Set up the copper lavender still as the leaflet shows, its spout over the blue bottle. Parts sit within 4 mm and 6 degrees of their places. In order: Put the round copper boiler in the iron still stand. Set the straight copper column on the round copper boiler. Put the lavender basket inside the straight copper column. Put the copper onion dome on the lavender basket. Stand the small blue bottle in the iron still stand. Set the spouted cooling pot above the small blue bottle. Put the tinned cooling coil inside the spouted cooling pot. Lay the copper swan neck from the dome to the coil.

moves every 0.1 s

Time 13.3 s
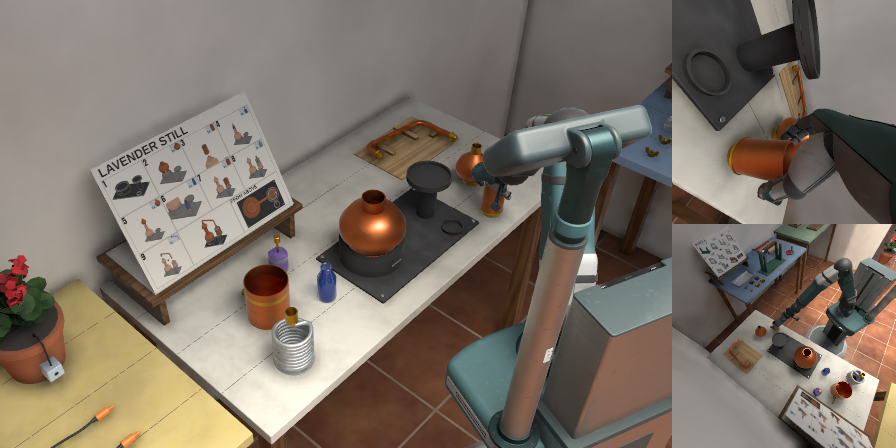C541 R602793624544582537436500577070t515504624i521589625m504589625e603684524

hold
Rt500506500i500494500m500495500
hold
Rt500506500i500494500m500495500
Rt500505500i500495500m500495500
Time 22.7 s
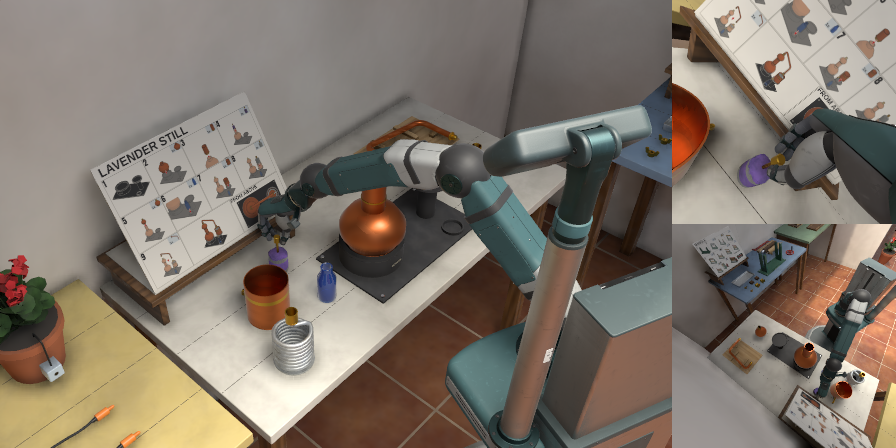C541 R464788572501600501416500554018t515529624i521563625m504562625e555696515

Rt500504500i500496500m500495500
Rt500504500i500495500m500495500
Rt500504500i500496500m500495500
Rt500502500i500495500m500495500
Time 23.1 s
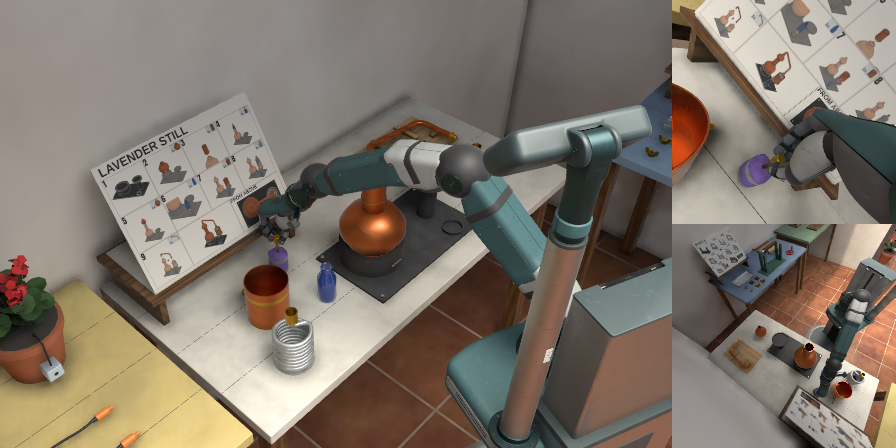C541 R464788572501600501416500554010t515533625i521559626m504556626e555696515

Rt500499500i500500499m500494500
Rt500504499i500497499m500499499
Rt500510497i500496498
Rt500509497i500496499
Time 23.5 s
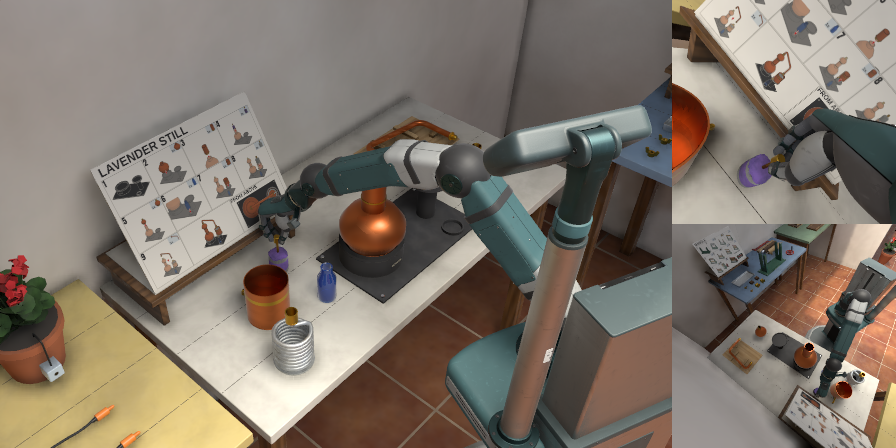C541 R464788572501600501416500554008t515533624i521558625m504556626e555696515

Rt500508498m501498499
Ri499495499
hold
Rm500497498
R501498500
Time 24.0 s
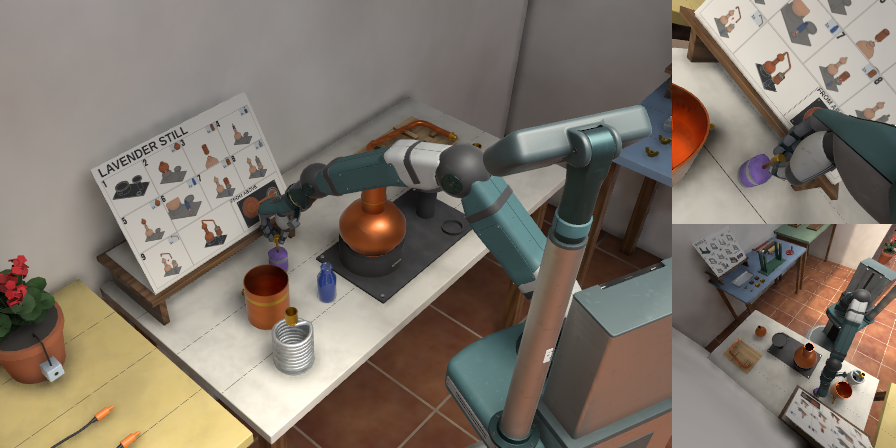C541 R464788572501600501416500554008t515533624i521558626m504555625e555696515

R503489500t501508498
R506477501500501500500m500497499
R511466502
R515459503500502500500i500494498
